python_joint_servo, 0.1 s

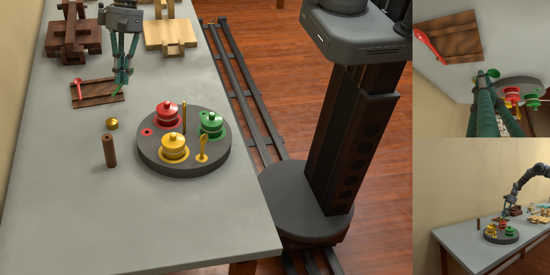R joints 24 -22 58 75 23 51 11, 710 41 955, 17 41 -90, -76 -53 -38, 11. Torso joints 850. Base. Camera 677 1046 1647, -16 -72 -68, -98 19 3
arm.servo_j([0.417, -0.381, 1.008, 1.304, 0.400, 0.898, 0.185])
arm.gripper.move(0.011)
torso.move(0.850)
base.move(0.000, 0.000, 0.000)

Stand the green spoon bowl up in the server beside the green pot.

arm.servo_j([0.315, -0.318, 0.965, 1.320, 0.222, 1.000, 0.526])
arm.gripper.move(0.009)
